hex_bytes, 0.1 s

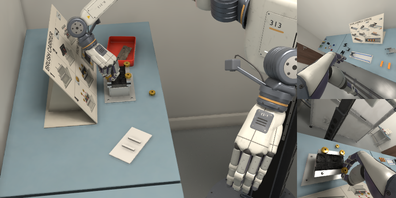R -161 1041 1305, 0 100 1, 90 0 -44, 17, tips 15 30 124, 23 63 125, 6 62 124, -10 42 57, -22 42 51. L 192 713 596, 0 100 0, 52 0 85, 96, tips 15 12 123, 21 -106 124, 4 -106 125, -13 -107 122, -28 -104 102. Camera 1998, -1 66 75, 100 1 0

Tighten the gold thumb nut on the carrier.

80080080080A7FFA77F998037EF80B80080480C800800800800800800800800800800800800800800800000800800800800800800800800800800800800800800800
